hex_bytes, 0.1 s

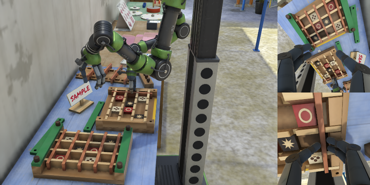R -34 839 1610, 2 100 7, 10 -7 99, 14, tips 0 -16 144, 12 15 146, -12 16 146. L -193 564 1151, -3 100 -2, -79 -1 62, 59, tips 0 39 146, 12 -38 147, -12 -38 147. Base. Camera 914, 0 47 88, 100 -1 0

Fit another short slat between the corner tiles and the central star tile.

80F80E7A6800800800DC380080080080080080080080080080080080080080080086D800800800800800800800800800800800800
